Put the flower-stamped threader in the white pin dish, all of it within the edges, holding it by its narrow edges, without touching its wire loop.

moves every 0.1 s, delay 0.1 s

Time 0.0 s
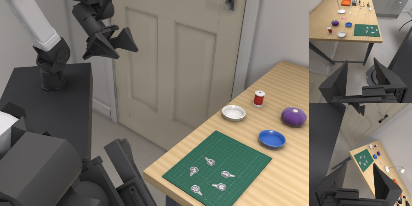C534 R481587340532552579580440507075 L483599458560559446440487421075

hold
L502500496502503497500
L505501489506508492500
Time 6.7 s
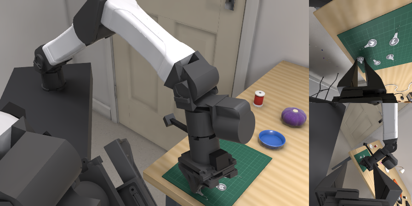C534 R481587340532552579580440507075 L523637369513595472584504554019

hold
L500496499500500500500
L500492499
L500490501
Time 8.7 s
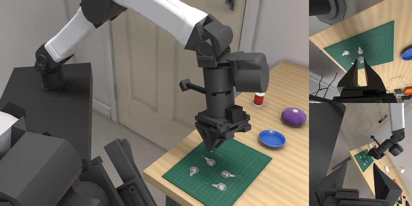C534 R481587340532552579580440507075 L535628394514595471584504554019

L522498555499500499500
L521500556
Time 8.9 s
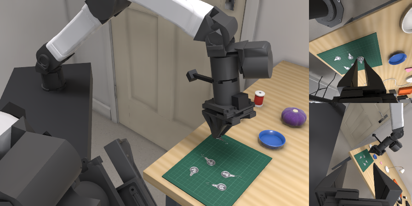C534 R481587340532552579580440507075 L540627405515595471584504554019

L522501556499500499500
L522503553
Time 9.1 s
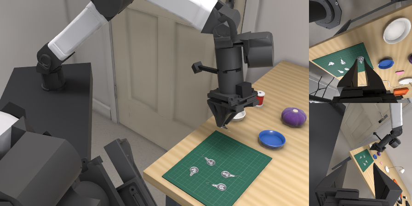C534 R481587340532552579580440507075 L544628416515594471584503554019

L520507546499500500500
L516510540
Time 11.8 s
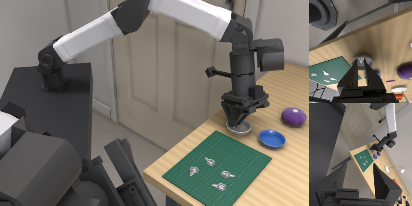C534 R481587340532552579580440507075 L555637425515594469584504554019

hold
hold
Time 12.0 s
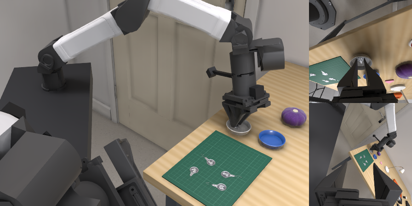C534 R481587340532552579580440507075 L556638425517594469584503554019

L496505502500500501510
L496505502500500502505
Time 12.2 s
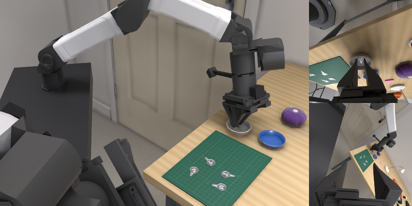C534 R481587340532552579580440507075 L556637425517593469584503554019

hold
L496505501
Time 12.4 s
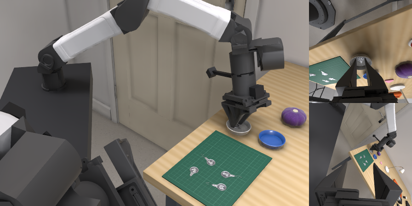C534 R481587340532552579580440507075 L556638425517593469584503554024

L496503501
L496497502
L495489501500500501500
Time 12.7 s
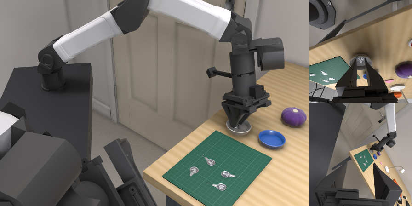C534 R481587340532552579580440507075 L556637425517593469584503554024

L494479502498500499500
L494470502495500496505
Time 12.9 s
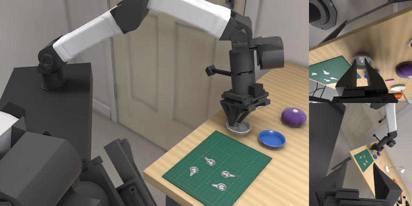C534 R481587340532552579580440507075 L554636425516594469584504554024

L493466500490500492500
L491466501486500489516
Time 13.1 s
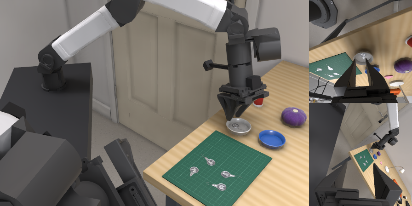C534 R481587340532552579580440507075 L553630425518592465584504554029

L486468503485499488500
L482472502485499488515
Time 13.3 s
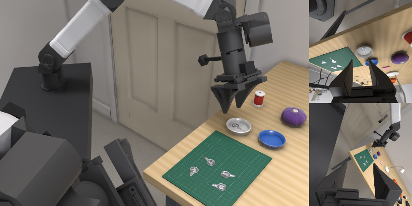C534 R481587340532552579580440507075 L551623426526586456584503554045

L479477502485500489500
L480482503487500490515
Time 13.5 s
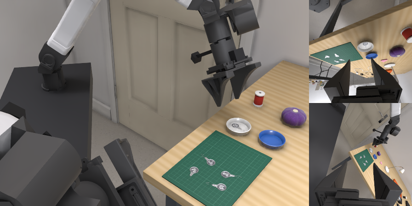C534 R481587340532552579580440507075 L547618426533579448584501554060

L484486503490500492500
L487489503492500494500
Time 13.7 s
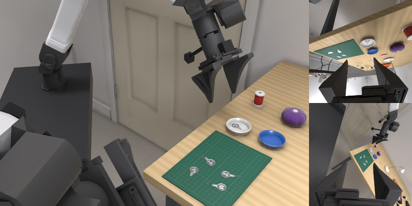C534 R481587340532552579580440507075 L544615427538572441584500554075

hold
L497496501
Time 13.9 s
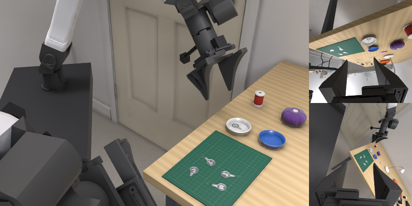C534 R481587340532552579580440507075 L542613427540567438584500554075

hold
hold
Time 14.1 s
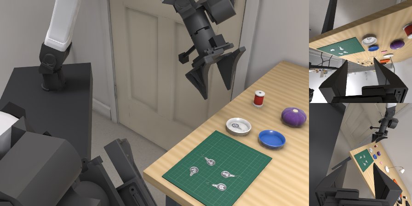C534 R481587340532552579580440507075 L541613428540567438584500554075

hold
hold
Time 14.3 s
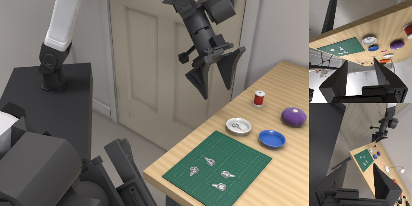C534 R481587340532552579580440507075 L541613427540567438584500554075

hold
hold
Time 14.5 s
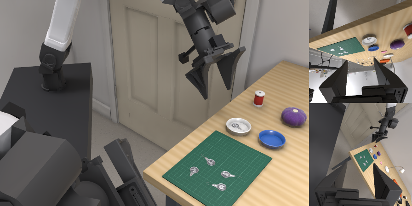C534 R481587340532552579580440507075 L541613427540567438584500554075

hold
hold
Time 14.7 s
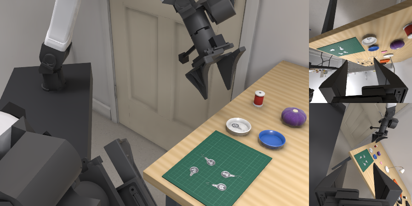C534 R481587340532552579580440507075 L541613427540567438584500554075

done
